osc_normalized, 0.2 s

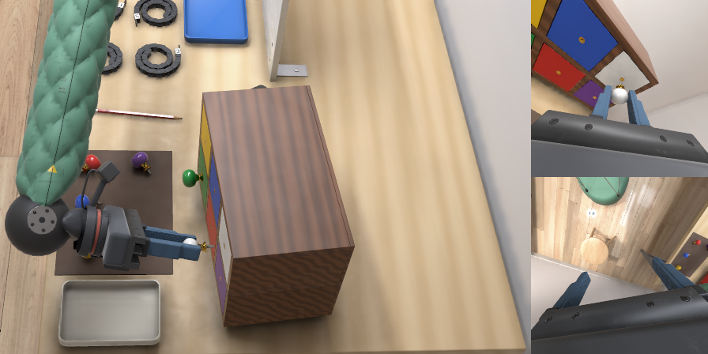R 541 47 400, 0 0 -100, 0 100 0, 110. L 975 448 168, 56 79 -25, 74 -34 57, 28. Camera 1497 42 1222, -42 43 -80, 61 79 10

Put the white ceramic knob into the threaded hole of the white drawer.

[0.000, 0.000, 0.000, 0.000, 0.000, 0.000, -1.00, 0.021, 0.029, 0.001, 0.000, 0.000, 0.000, 0.60]
